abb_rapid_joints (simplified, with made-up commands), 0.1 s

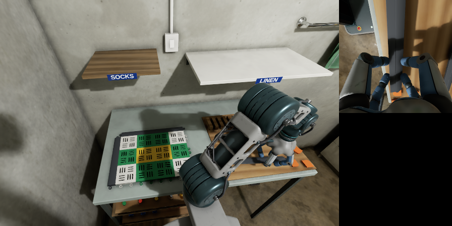R joints -7 78 25 100 1 55 -21, 345 -358 896, -1 1 -100, 62 -78 -1, 45, tips 0 -32 156, 31 0 156, 0 31 156, -32 0 156. Torso joints 562. Base. Camera 22 150 1540, 73 -11 -67, -15 -99 0
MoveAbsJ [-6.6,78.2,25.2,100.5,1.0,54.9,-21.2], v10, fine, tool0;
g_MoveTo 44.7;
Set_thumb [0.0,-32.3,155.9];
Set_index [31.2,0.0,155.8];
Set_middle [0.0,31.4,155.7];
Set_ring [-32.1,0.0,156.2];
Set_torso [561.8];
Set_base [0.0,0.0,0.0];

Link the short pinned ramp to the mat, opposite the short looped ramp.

MoveAbsJ [-10.1,78.9,23.0,103.7,1.3,55.4,-9.6], v200, fine, tool0;
g_MoveTo 29.8;
Set_thumb [0.0,-23.2,153.0];
Set_index [18.3,0.0,150.8];
Set_middle [0.0,19.1,150.6];
Set_ring [-15.8,0.0,150.3];
Set_base [-0.1,0.0,0.0];
